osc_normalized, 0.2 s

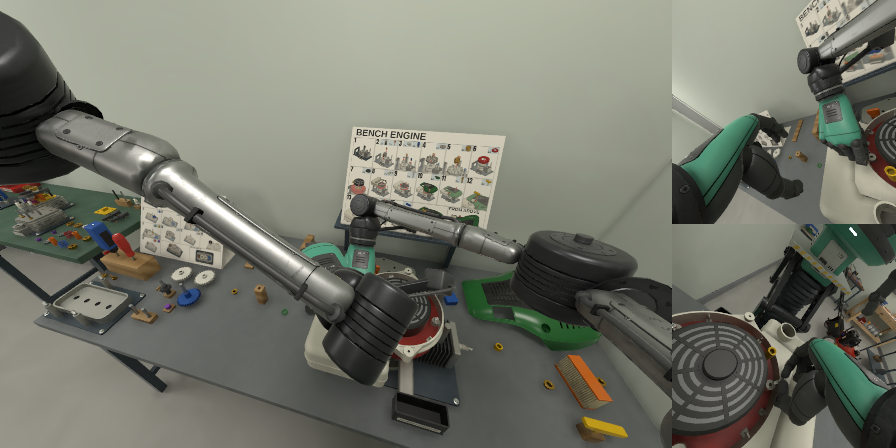R 422 -64 238, 1 -2 -100, -98 22 -1, 0, tips 17 35 107, 19 54 108, 7 43 71, -10 40 63, -21 39 56. L 349 23 384, 31 16 -94, -88 -32 -34, 69, tips 15 -5 124, 24 -89 126, 6 -89 125, -10 -40 66, -21 -39 60. Base. Head 0 35. Camera 95 0 703, 81 0 -59, 0 -100 0

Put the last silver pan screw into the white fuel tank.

[-0.002, 0.002, -0.047, -0.008, -0.024, -0.001, 1.00, 0.000, 0.000, 0.000, 0.000, 0.000, 0.000, 0.000, 0.000, 0.000, 0.000, 0.000, 0.000, 0.000, 0.000, 0.000, 0.000, 0.000, 0.000, 0.000, 0.000, 0.000, -0.44, 0.000, 0.000, 0.000, 0.000, 0.000, 0.000, 0.000, 0.000, 0.000, 0.000, 0.000, 0.000, 0.000, 0.000, 0.000, 0.000, 0.000, 0.000, 0.000, 0.000]
